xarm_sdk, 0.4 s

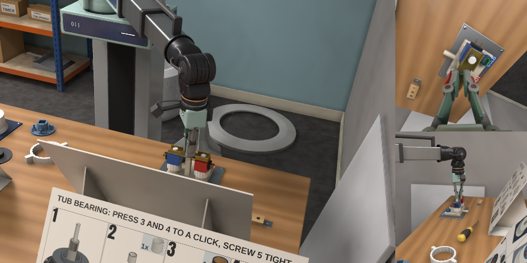R 616 514 98, 0 0 -100, -86 -52 0, 8. Base. Camera 1582 764 752, -83 -20 -51, -28 96 8
arm.set_servo_cartesian([615.7, 514.2, 98.0, 179.9, 0.2, -59.0])
arm.set_gripper_position(68)
base.move(0.0, 0.0, 0.0)

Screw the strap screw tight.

arm.set_servo_cartesian([615.1, 513.3, 98.1, 179.8, -0.3, -124.9])
arm.set_gripper_position(0)
base.move(0.0, 0.1, 0.0)
